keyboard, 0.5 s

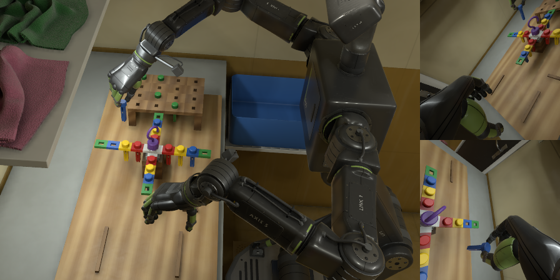R -193 944 1179, -23 95 22, -67 1 -74, 8, tips 15 30 124, 16 61 125, 6 45 63, -10 42 56, -22 42 51. L -27 930 750, 0 100 -2, 89 -1 -46, 66, tips 15 -6 124, 21 -87 125, 4 -87 125, -13 -87 121, -27 -87 110. Base. Camera 1161, 4 67 74, 100 -6 0

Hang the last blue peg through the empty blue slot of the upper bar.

R> a14 f14 s71 q20 x8
